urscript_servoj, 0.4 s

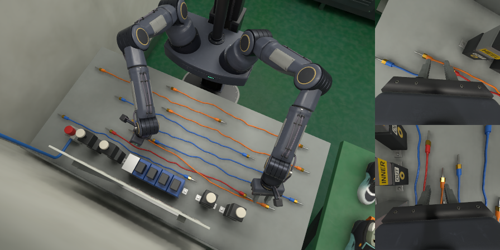R joints -10 67 17 57 -57 81 126, 613 -117 45, 3 -39 -92, -100 -7 0, 34. L joints 38 49 29 66 -55 44 26, 641 476 57, 40 15 -90, 37 -93 1, 34. Torso joints 525. Base. Camera 812 226 1060, -32 -15 -94, -43 90 0
servoj([-0.1706, 1.1701, 0.2883, 1.0019, -1.0026, 1.4124, 2.2051]) # right
rq_move(175) # right
servoj([0.6676, 0.8581, 0.4975, 1.1500, -0.9629, 0.7661, 0.4459]) # left
rq_move(176) # left
set_torso([0.525])
set_base([0.000, 0.000, 0.0000])

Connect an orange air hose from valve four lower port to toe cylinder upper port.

servoj([0.5610, 0.8192, 0.3552, 1.1702, -0.9953, 0.8202, 0.8358]) # left
set_base([0.000, 0.000, 0.0004])
